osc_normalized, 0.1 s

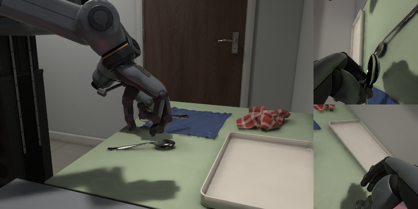R 566 -309 133, -13 0 -99, 94 32 -13, 28, tips 17 24 124, 26 69 124, 6 69 125, -13 41 66. L 499 -23 64, 42 48 -77, -78 62 -4, 0, tips 17 -40 123, 24 -52 124, 6 -55 124, -14 -42 56. Base. Camera 804 -838 333, -35 90 -26, 93 37 0

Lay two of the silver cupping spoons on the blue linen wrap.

[0.000, 0.000, 0.000, 0.000, 0.000, 0.000, 0.40, 0.000, 0.000, 0.000, 0.000, 0.000, 0.000, 0.000, 0.000, 0.000, 0.000, 0.000, 0.000, 0.030, 0.078, 0.001, 0.013, -0.007, 0.092, 1.00, 0.000, 0.000, 0.000, 0.000, 0.000, 0.000, 0.000, 0.000, 0.000, 0.000, 0.000, 0.000, 0.000, 0.000, 0.000]
